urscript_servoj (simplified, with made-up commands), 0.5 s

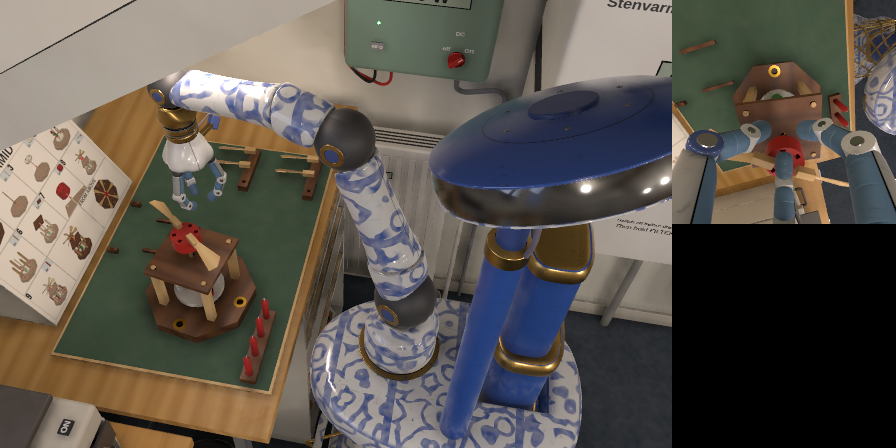R joints 30 18 15 80 -1 87 -149, 480 -124 1057, -8 8 -99, -70 71 11, 29, tips 0 -22 147, 19 11 147, -20 11 147. Torso joints 448. Base. Camera 52 721 2062, 12 -63 -77, -98 -19 0
servoj([0.5153, 0.3190, 0.2628, 1.4049, -0.0243, 1.5241, -2.6069])
rq_move(203)
set_thumb([0.000, -0.022, 0.147])
set_index([0.019, 0.011, 0.147])
set_middle([-0.020, 0.011, 0.147])
set_torso([0.448])
set_base([0.000, 0.000, 0.0000])

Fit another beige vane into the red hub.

servoj([0.6664, 0.5069, 0.1745, 1.2743, -0.0758, 1.4538, -2.7542])
rq_move(202)
set_middle([-0.020, 0.012, 0.147])
